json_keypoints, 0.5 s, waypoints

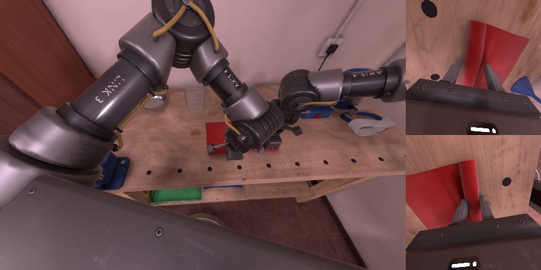R 479 -141 903, 3 0 -100, -95 -30 -3, 27. L 436 -10 908, 36 12 -93, 89 27 38, 54. Base. Camera 121 17 1393, 59 15 -79, 24 -97 0
{"right": {"points": [475.6, -141.0, 1023.4, 501.7, -133.6, 904.2, 456.7, -147.7, 902.8]}, "left": {"points": [392.7, -24.4, 1019.3, 468.5, -0.3, 922.2, 403.1, -20.1, 894.2]}, "base": [0.0, 0.0, 0.000]}

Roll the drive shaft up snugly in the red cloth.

{"right": {"points": [542.4, -118.8, 1012.5, 515.5, -127.4, 891.8, 463.0, -143.9, 920.7]}, "left": {"points": [398.9, -21.8, 1014.3, 452.1, -4.7, 907.5, 431.9, -10.8, 898.9]}}
